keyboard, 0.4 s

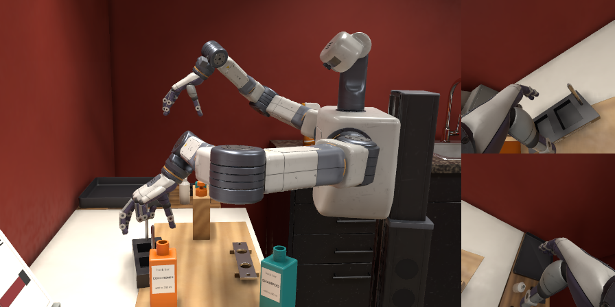R -159 163 1453, 0 100 0, -99 0 12, 96, tips 15 -12 123, 21 106 124, 4 106 125, -13 107 122, -28 104 102. L -197 400 1013, 0 100 -1, 96 0 27, 96, tips 15 11 123, 24 -105 124, 6 -105 125, -10 -40 66, -21 -39 60. Base. Camera 1317, 0 20 98, 100 -2 0

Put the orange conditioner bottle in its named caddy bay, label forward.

L> f61
